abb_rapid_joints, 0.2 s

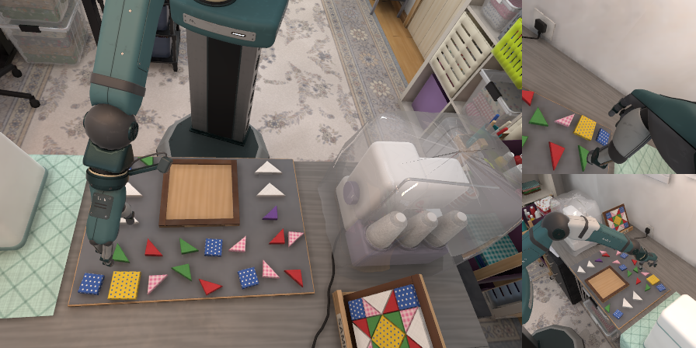R joints -2 53 77 13 0, 758 43 159, -1 0 -100, 100 4 -1, 49, tips 15 3 124, 15 91 125, 6 44 74. Torso joints 642. Base. Camera 936 280 782, -56 -1 -83, -23 96 14
MoveAbsJ [-2.3,53.2,77.2,13.2,0.3], vmax, fine, tool0;
g_MoveTo 48.9;
Set_thumb [15.4,3.3,124.3];
Set_index [15.0,90.7,125.1];
Set_middle [6.3,43.7,74.3];
Set_torso [641.5];
Set_base [0.0,0.0,0.0];

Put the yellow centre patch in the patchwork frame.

MoveAbsJ [-2.3,63.9,65.8,13.2,0.3], vmax, fine, tool0;
g_MoveTo 49.3;
Set_thumb [15.4,3.0,124.3];
Set_index [15.7,91.1,125.1];
Set_middle [6.1,43.7,74.8];
Set_base [0.1,0.0,0.0];
